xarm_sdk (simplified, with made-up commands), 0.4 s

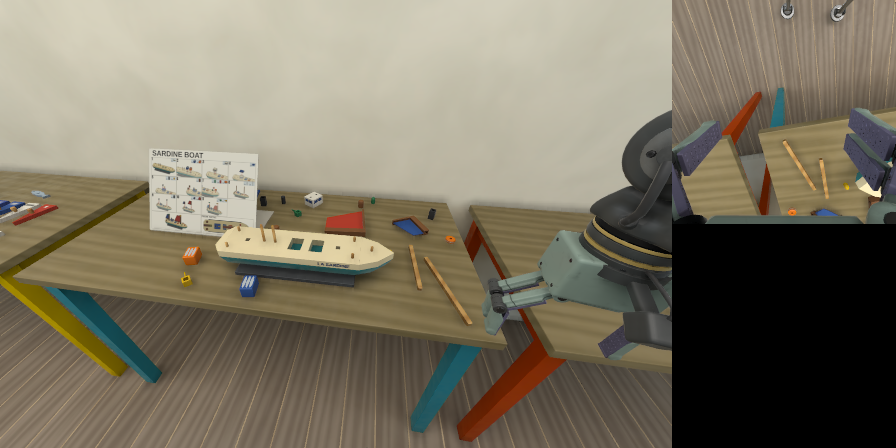R 491 -172 1051, 0 0 -100, 0 100 0, 120. Base. Head 19 36. Camera 239 29 1354, 77 27 -58, 33 -94 0
arm.set_servo_cartesian([490.6, -172.3, 1050.7, 180.0, 0.0, -180.0])
arm.set_gripper_position(850)
base.move(0.0, 0.0, 0.0)
head.move(19.3, 35.7)

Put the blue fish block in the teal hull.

base.move(5.2, 6.3, 0.7)
